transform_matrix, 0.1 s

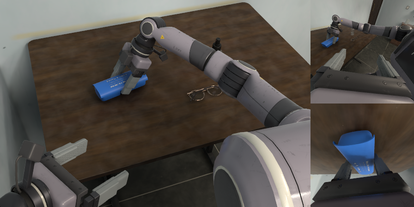R 600 -451 33, 33 38 -86, -83 56 -7, 62. L 405 -45 267, -26 -91 -32, -96 27 2, 94. Camera 185 225 790, 27 -62 -73, -90 -43 3
right matrix: -0.452 -0.827 0.334 0.600 -0.736 0.558 0.385 -0.451 -0.504 -0.072 -0.861 0.033; gripper: 0.062
left matrix: -0.070 -0.963 -0.260 0.405 -0.316 0.268 -0.910 -0.045 0.946 0.018 -0.323 0.267; gripper: 0.094

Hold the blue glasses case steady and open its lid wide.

right matrix: -0.451 -0.828 0.333 0.600 -0.736 0.556 0.385 -0.451 -0.504 -0.072 -0.861 0.039; gripper: 0.052
